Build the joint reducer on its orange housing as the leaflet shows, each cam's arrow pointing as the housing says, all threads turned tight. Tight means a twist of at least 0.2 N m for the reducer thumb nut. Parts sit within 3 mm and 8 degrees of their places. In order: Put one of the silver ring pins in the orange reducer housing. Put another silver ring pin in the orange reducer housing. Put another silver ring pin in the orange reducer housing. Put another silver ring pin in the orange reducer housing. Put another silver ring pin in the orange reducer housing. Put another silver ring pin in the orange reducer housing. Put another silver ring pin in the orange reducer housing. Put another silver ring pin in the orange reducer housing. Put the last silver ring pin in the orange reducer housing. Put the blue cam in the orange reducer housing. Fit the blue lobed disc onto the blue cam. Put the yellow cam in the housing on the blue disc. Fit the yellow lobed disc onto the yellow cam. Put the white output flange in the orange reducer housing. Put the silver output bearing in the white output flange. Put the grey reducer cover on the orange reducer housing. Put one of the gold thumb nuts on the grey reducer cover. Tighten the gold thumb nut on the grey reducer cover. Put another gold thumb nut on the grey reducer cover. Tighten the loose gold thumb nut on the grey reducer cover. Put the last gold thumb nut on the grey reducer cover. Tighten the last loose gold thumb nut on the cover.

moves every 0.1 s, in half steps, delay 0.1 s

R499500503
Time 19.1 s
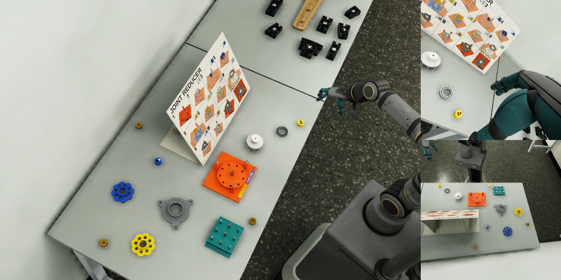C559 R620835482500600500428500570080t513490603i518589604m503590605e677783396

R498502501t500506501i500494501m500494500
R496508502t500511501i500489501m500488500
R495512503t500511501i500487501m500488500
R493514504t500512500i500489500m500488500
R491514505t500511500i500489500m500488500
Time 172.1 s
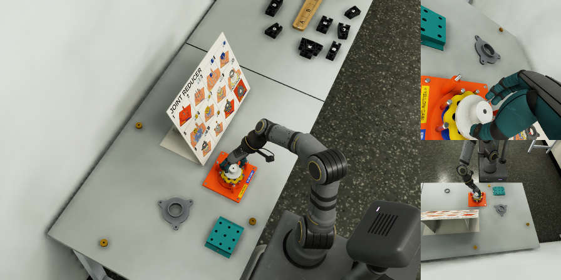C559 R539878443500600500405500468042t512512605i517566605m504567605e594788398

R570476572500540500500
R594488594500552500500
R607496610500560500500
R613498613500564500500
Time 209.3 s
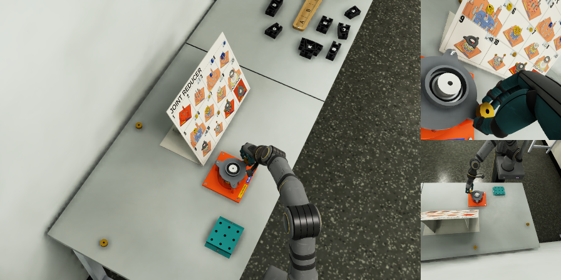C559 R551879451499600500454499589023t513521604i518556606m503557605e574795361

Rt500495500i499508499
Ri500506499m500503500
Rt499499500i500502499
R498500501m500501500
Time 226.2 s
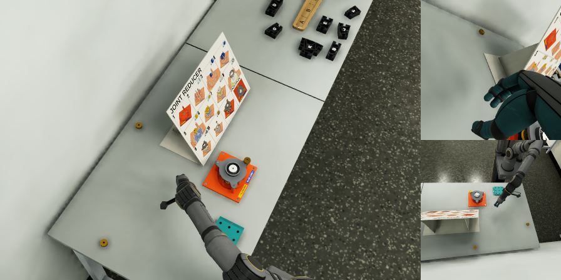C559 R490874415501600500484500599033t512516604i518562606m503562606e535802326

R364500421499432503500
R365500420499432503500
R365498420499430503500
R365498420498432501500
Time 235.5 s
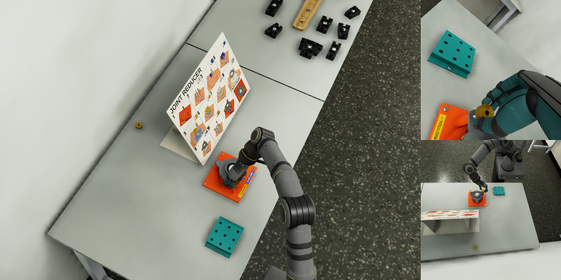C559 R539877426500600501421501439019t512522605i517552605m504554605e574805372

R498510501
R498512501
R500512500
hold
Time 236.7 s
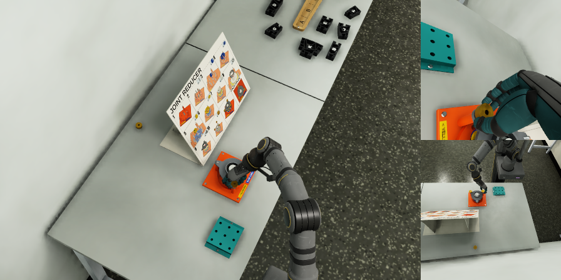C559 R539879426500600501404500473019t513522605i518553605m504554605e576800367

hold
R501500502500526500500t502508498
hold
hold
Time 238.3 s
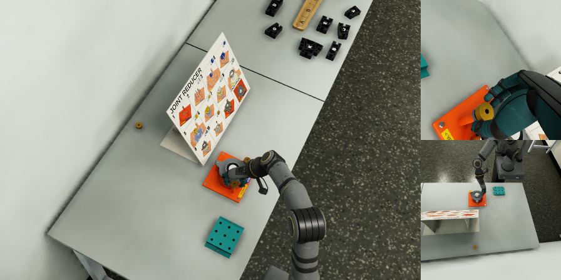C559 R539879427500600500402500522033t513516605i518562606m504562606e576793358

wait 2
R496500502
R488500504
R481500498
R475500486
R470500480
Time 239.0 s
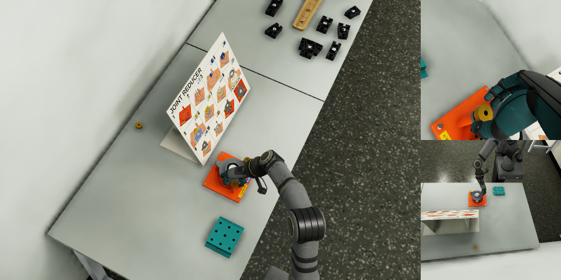C559 R538879427500600500402500522034t513516605i518563606m504563606e576793358

R462500483t500501500
R458500497t500504500
R460502514
R471500528t499506499
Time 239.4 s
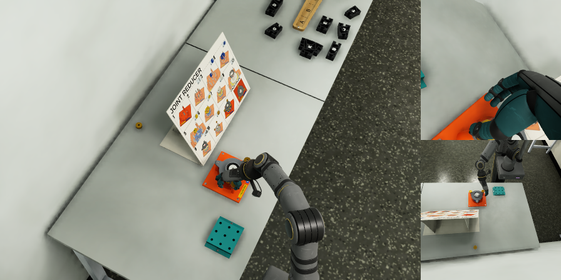C559 R533879424500600500402500522038t514512605i518563606m504563606e575792357

R487500540t498506499
R506500542t496505499
R523502537
R535502525t494499500
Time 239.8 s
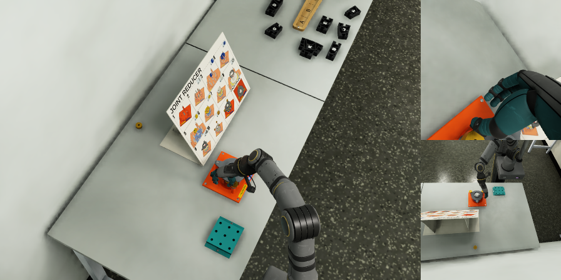C559 R529879428500600500402500522031t516519604i518563606m504563606e573795360

R542502508t495496500
R541502488t496493501
R533502472t498491501
R517502462t501490502
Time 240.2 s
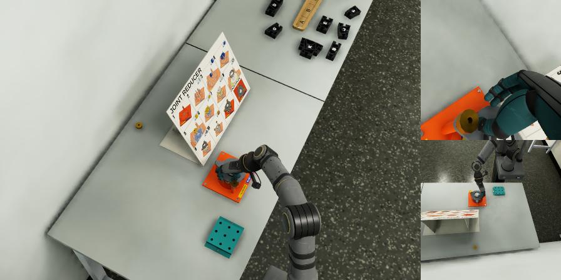C559 R534879431500600500402500522027t509523603i518563606m504563606e574795361

R497502459t504491501
R477500464t506494501
R463500476t507499501
R460498496t505502500
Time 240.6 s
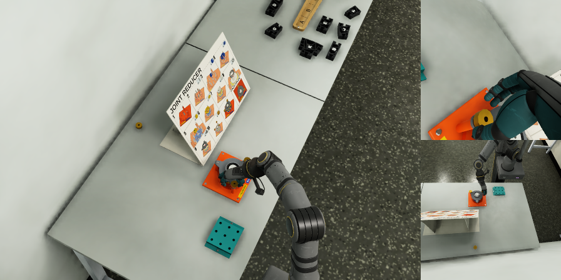C559 R535880426500600500402500522040t509510605i518563606m504563606e575793357

R462500514t503504500
R472500530t501506500
R488500538t499505500
R505500540t497506499
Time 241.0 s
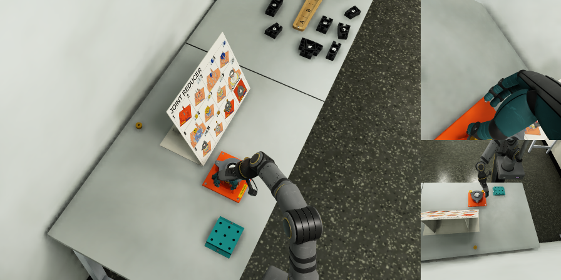C559 R530880425500600500402500522039t516511605i518563606m504563606e574794358

R523500537t493504499
R537502524t492501499
R545502509t492497500
R542502490t494493501
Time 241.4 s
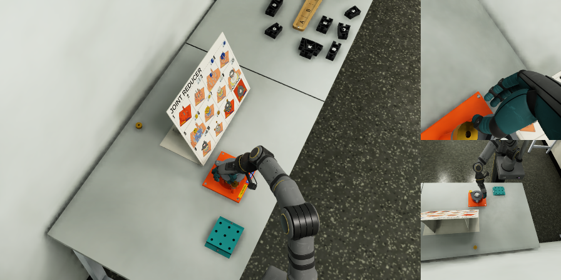C559 R530879431500600500402500522028t517522603i518563606m504563606e573796361

R533502472t497490502
R516502461t500489502
R496502457t503490502
R479500463t506494501
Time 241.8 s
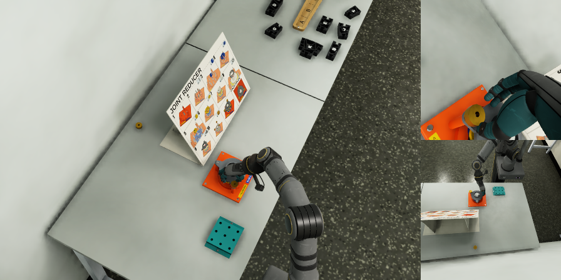C559 R536880429500600500402500522033t506517604i518563606m504563606e576794359

R465500475t507499501
R462500495t505502500
R462500513t503505500
R471500528t502506499
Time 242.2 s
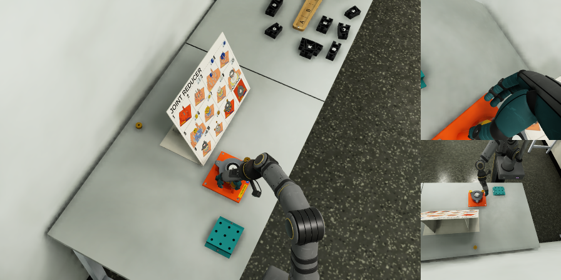C559 R532880424500600500402500522041t513509605i518563606m504563606e575792357

R486500539t499506499
R505500540t497506499
R523500537t494504499
R537502524t493501500
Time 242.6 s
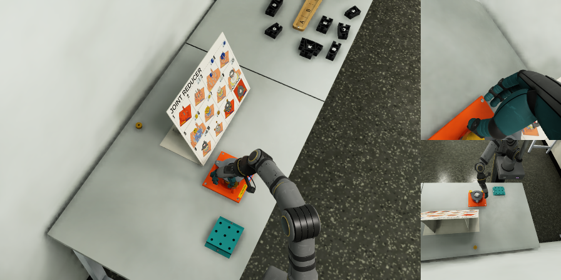C559 R529880428500600500402500522035t519516604i518563606m504563606e573795360

R545502509t492497500
R542504490t494493501
R533502472t497489502
R517502462t500488502
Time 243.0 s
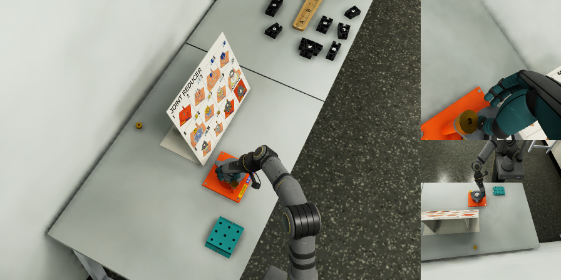C559 R534880431500600500402500522026t509525602i518563606m504563606e575795361

R498502456t503490502
R479500463t506494501
R465500475t508499501
R460500496t506502500
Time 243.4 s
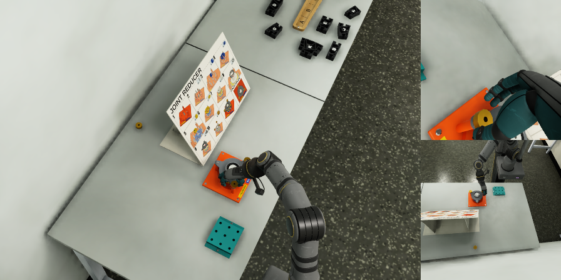C559 R535880426500600500402500522040t509510605i518563606m504563606e576793357

R462500513t504505500
R471500528t501506500
R484500539t499506500
R504500543t497505499
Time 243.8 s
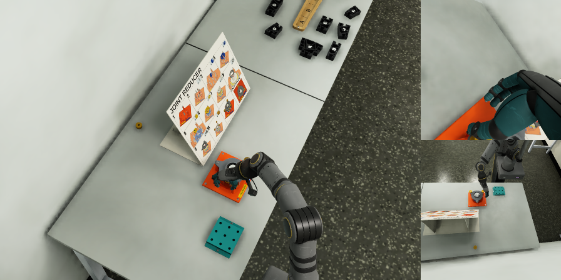C559 R530880425500600500402500522039t516511605i518563606m504563606e574794358

R523502540t494504499
R539502528t493501499
R549502509t493498500
R546502488t495494501
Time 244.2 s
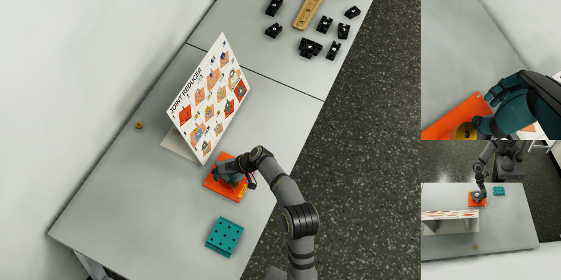C559 R530880431500600500402500522029t517521604i518563606m504563606e573796362

R536502469t497492501
R522500464t500491501
R511500472t503493501
Rt505496501
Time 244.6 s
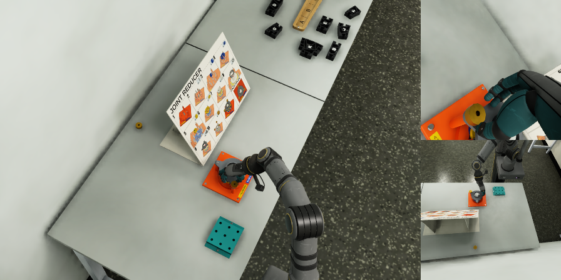C559 R536880430500600500402500522032t507518604i518563606m504563606e576794360

R502500495t504500501
Rt502502500
Rt501503500
R499500498
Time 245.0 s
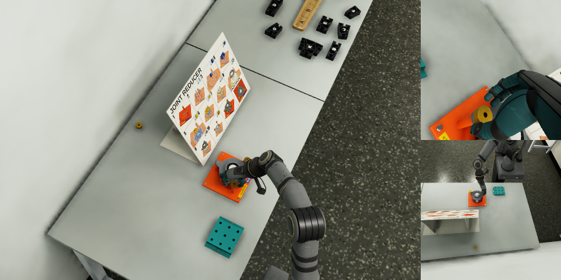C559 R537880427500600500402500522036t512514605i518563606m504563606e576793358

R490500489
R478500480
R464498478
R457498486t501502500
R455500505
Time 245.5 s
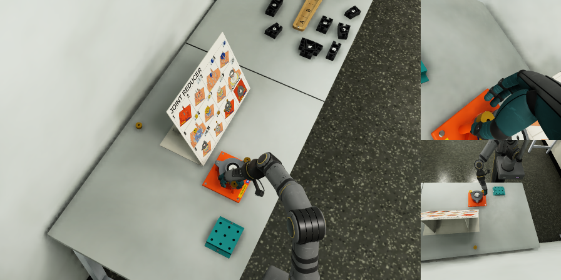C559 R535880425500600500402500522036t512514605i518563606m504563606e576792357

R461500524t500504499
R477500539
R494500546t498502499
R516500541e494518523
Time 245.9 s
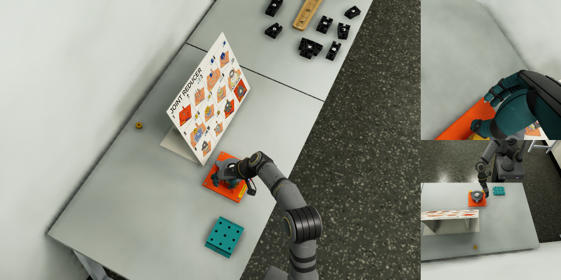C559 R529880426500600500402500522033t515517604i518563606m504563606e573794359

R531502531t498499500
R543500514t497496501
R546502497t497494501
R540502477t498492501
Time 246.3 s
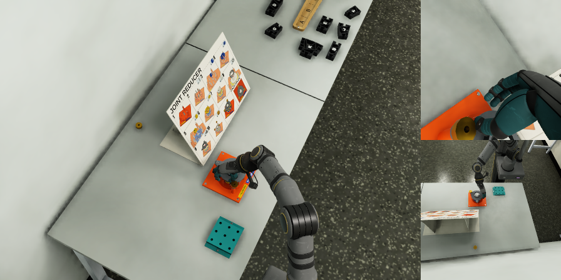C559 R532880432500600500402500522028t513522603i518563606m504563606e573796362

R528502461t501491501
R505500453
R485498456t503496501
R469498469t503499501
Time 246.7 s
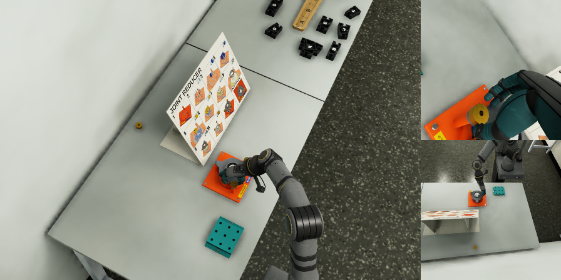C559 R537880429500600500402500522036t509514604i518563606m504563606e575794359

R457500486t502501500
R456500506t501503500
R463500523t500504500
R479500538t500504500
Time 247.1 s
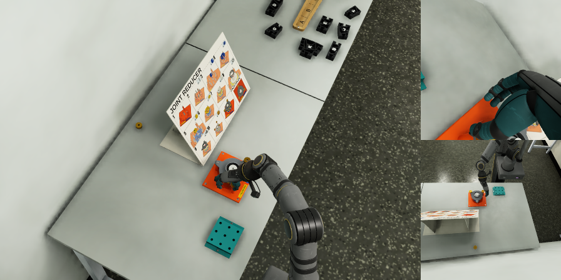C559 R531880424500600500402500522037t513513605i518563606m504563606e574793357

R494500546t497504499
R515500544
R533500535t495500499
R545500518t494497500
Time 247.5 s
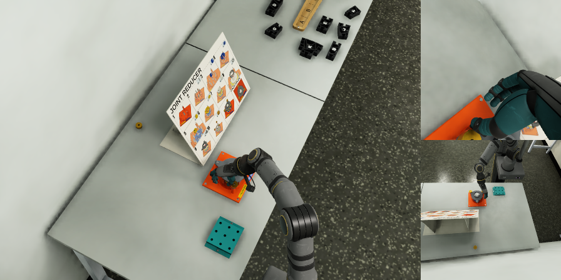C559 R529880430500600500402500522031t516519604i518563606m504563606e572796361

R547502496
R539502476t498493501
R527500464t500494501
R519498466t502495501
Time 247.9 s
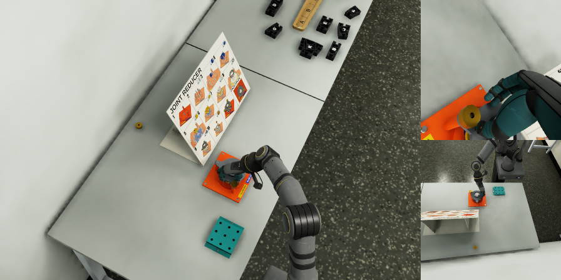C559 R535880432500600500402500522031t509519604i518563606m504563606e575795361

R515496477t503498501
Rt503500500
Rt502502500
hold
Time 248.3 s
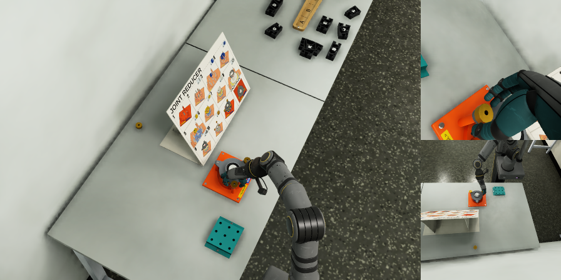C559 R538880427500600500402500522037t511514605i518563606m504563606e576793358

R500500500t501502500
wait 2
R486502489
R470502481
R454502481
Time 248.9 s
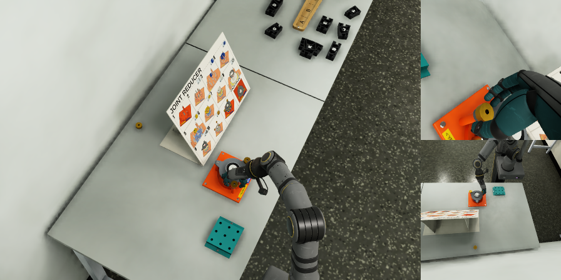C559 R538880426500600500402500522034t512516605i518563606m504563606e576793357

R450500489
R454500507
R461500524
R477500539
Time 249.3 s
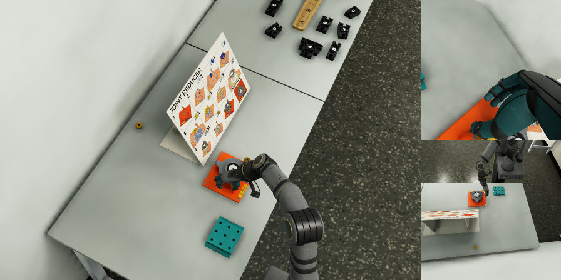C559 R532880424500600500402500522035t513515605i518563606m504563606e574793357

R494500546
R515500544t496500499
R532502533
R544500516t495497500
